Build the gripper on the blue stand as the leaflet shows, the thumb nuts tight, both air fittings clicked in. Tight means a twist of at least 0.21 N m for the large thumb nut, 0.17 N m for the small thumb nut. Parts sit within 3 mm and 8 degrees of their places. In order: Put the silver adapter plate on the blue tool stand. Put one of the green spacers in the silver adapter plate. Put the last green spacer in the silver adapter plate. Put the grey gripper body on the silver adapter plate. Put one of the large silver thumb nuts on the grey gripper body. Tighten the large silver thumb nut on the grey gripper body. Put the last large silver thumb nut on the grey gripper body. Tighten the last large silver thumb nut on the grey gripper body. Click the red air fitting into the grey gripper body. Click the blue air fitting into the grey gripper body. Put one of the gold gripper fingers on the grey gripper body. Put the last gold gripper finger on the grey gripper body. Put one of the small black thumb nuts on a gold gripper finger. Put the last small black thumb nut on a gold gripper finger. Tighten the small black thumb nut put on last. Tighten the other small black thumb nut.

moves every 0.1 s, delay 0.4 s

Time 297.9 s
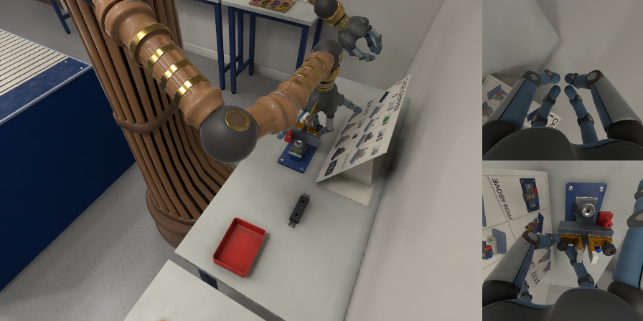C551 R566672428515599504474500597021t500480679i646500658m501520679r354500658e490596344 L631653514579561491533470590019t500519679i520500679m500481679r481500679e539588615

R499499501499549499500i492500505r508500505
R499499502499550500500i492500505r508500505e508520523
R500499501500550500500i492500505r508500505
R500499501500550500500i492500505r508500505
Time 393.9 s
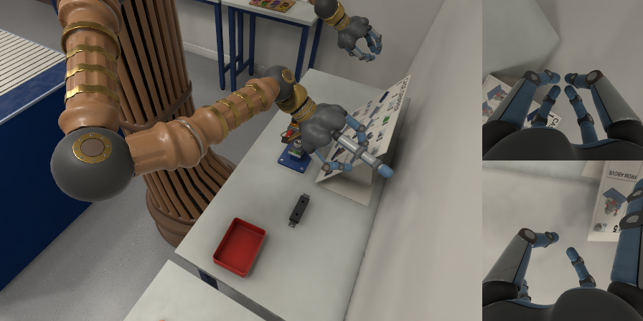C551 R570640365574561471566445551030t500476679i643500660m500525679r354500658e442581315 L631653514579561491533470590019t500519679i520500679m500481679r481500679e539588615

hold
hold
hold
hold
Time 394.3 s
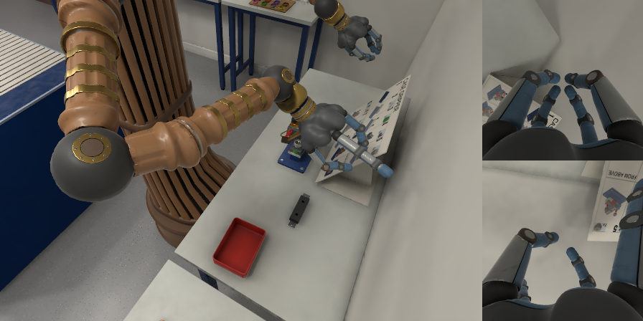C551 R569640365574561471566445551030t500476679i643500660m500525679r354500658e442581315 L631653514579561491533470590019t500519679i520500679m500481679r481500679e539588615

hold
hold
hold
hold
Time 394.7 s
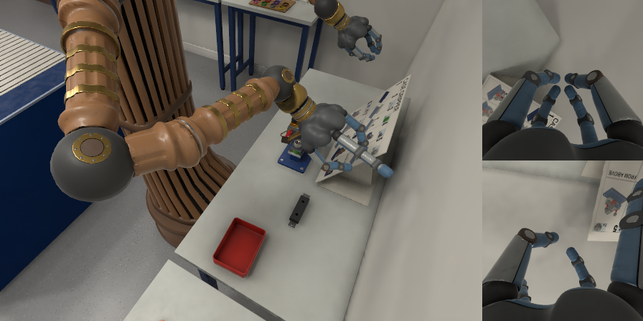C551 R569640365574561471566445551030t500476679i643500660m500525679r354500658e442581315 L631653514579561491533470590019t500519679i520500679m500481679r481500679e539588615

done
